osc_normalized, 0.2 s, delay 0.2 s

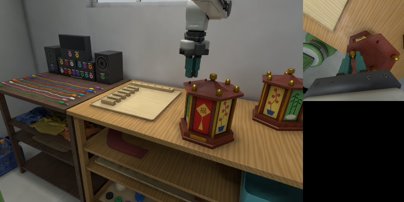R 557 -351 235, 1 0 -100, 72 -69 0, 18. Base. Camera -140 -536 415, 82 42 -39, 46 -89 3

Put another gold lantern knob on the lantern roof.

[-0.001, -0.003, -0.054, 0.000, 0.000, 0.000, 0.79, 0.000, 0.000, 0.000]
